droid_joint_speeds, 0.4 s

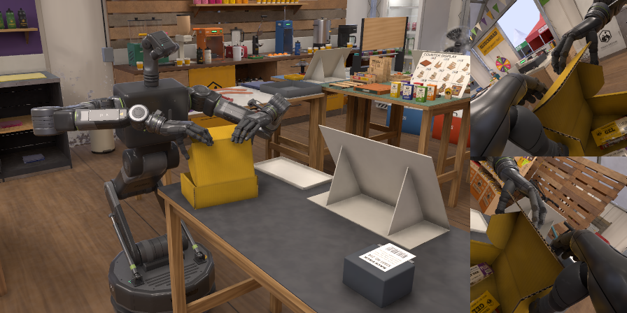R joints 110 50 -95 114 57 -26 43, 553 -47 199, 38 40 -83, 58 60 55, 85, tips 13 -4 124, 21 96 126, 4 96 126, -12 98 122, -28 97 106. L joints 72 37 -36 85 107 -66 -32, 580 109 197, 8 -55 -83, -36 76 -54, 85, tips 14 4 124, 21 -97 126, 4 -97 125, -13 -97 122, -27 -96 107. Torso joints 188. Base. Camera 1794 -678 643, -80 50 -32, 53 84 -2

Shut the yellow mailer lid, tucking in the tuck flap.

[-0.02, 0.03, -0.14, 0.07, 0.19, 0.17, -0.29, 0.13, 0.000, 0.000, 0.000, 0.000, 0.000, 0.000, 0.000, 0.000, 0.000, 0.000, 0.000, 0.000, 0.000, 0.000, 0.000, -0.13, 0.02, 0.01, 0.05, 0.11, -0.15, -0.19, 0.12, 0.000, 0.000, 0.000, 0.000, 0.000, 0.000, 0.000, 0.000, 0.000, 0.000, 0.000, 0.000, 0.000, 0.000, 0.000, 0.000, 0.000, 0.000, 0.000]
